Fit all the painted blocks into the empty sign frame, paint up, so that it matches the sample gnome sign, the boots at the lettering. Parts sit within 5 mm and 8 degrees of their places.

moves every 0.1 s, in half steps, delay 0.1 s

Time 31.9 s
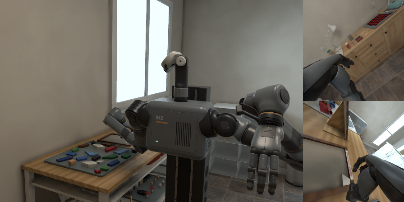C509 R461636694500600500586500551018t518522607i526571609m506544575r487540566e488619612 L569571407500600501545499590096t517513622i529394623m506393625r482393621e636580470

Rt513507503i501507503m500500506r500500502
Rt536525501i503530508m500511531r500499515
Rt548545490i505555499m500553550r499526546
Rt537559474i506558487m500597529r494576546
Rt504561465i505542480m500597495r492597518
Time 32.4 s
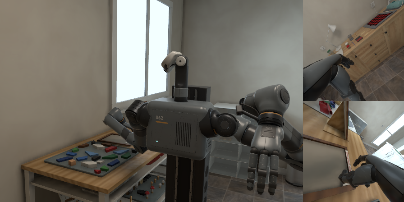C509 R461636694500600500586500551028t568562601i531622612m506591627r486563613e488619612 L569571407500600501544499590096t517513622i529394623m506393625r482393621e636580470

Rt491541473i502517489m500561476r492581484
Rt490518488i501505495m500512492r497531485
Rt497500501i499491509m500493506r499507495
Rt498485510i496463525m500453520r502481512
Rt489472513i493429527m500413499r506431512
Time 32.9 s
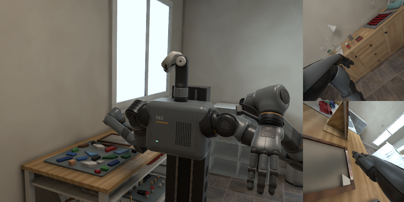C509 R461636694500600500586500551018t561597579i532630610m506634617r479634606e488619612 L569571407500600501544499590096t517513622i529394623m506393625r482393621e636580470

Rt476460508i492422516m500412468r508407479
Rt467457498i494441501m500443453r506426453
Rt474469496m500481467r502468456
Rt486484495
Rt492495494m500499494r500499493
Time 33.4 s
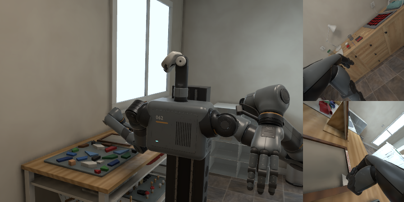C509 R461636694500600500586500551000t534549587i523542622m506544580r487540572e488619612 L569571407500600501544499590096t517513622i529394623m506393625r482393621e636580470

R498500501t491496495i500505502r500500495
R493498505t491497494i500505502
R488496507t491496496e481500501
R481500511t492496494i501508504e468502501
R476504515t492495496e470498505
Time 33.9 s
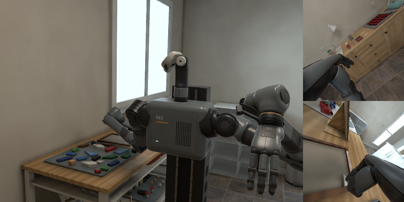C509 R459636696500600500586500551000t534546586i523536619m506544575r487540567e484619613 L569571407500600501545499590096t517513622i529394623m506393625r482393621e636580470

R481504513t492495494
R489504506t492496496i501511504
Rt493496496i501511505
R498500501i501512505
Rt493497495i501511505
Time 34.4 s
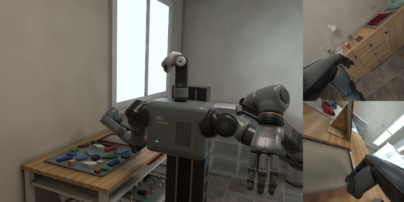C509 R456637697500600500586500551000t529541583i523544623m506544575r487540567e481618614 L569571407500600501544499590096t517513622i529394623m506393625r482393621e636580470

Rt498500497i500506502
Rt498501498i500502501
hold
Rt498502498
Ri500500501
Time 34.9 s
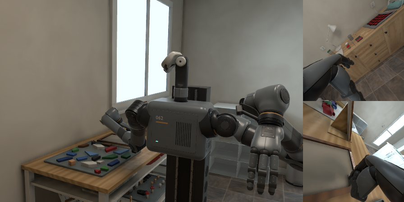C509 R456637698500600500586500551000t526542581i524548624m506544575r487540567e481618614 L569571407500600501544499590096t517513622i529394623m506393625r482393621e636580470

R500502500t499501499
R500506500t499501499
R500510500501500502500i500499500
R500510500
R500510500t500501499
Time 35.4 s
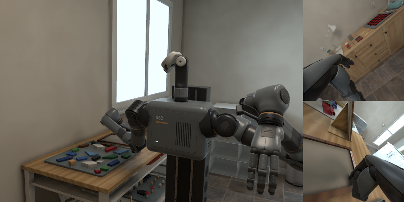C509 R456638698499600500586500551000t524543581i524547624m506544575r487540567e481618613 L569571407500600501544499590096t517513622i529394623m506393625r482393621e636580470

R499512498t499501500
R499512498
R500510500
R500510500
R502510499i500499500
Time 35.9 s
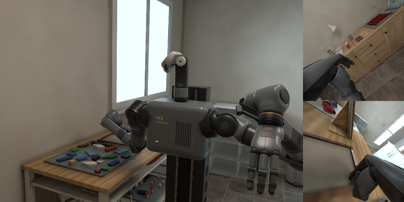C509 R455641697499600500586501551000t523544581i524548624m506544575r487540567e481619612 L569571407500600501544499590096t517513622i529394623m506393625r482393621e636580470

R502510499
R500510500
R500510500
R502506499
R505502496
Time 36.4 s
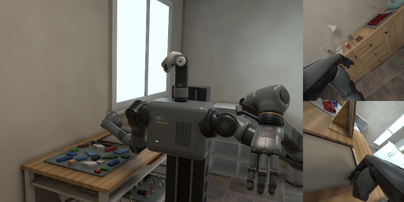C509 R456644697499600500586500551000t523544581i523547624m506544575r487540567e482620611 L569571407500600501544499590096t517513622i529394623m506393625r482393621e636580470

R507500495
R507500495
R508500497
R508500497e497504492
hold
